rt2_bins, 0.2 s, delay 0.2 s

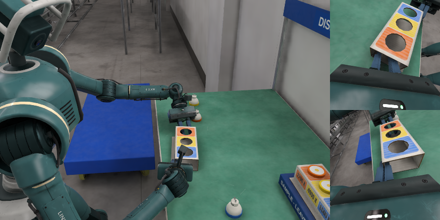R 449 -29 26, 26 88 -39, 95 -31 -6, 2. L 552 132 18, -1 -80 -60, -100 1 0, 20. Base. Camera 207 -822 704, 22 84 -49, 96 -27 -2

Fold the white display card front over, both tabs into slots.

0 128 128 124 127 125 128 255 128 128 128 128 128 128 209 128 128 128
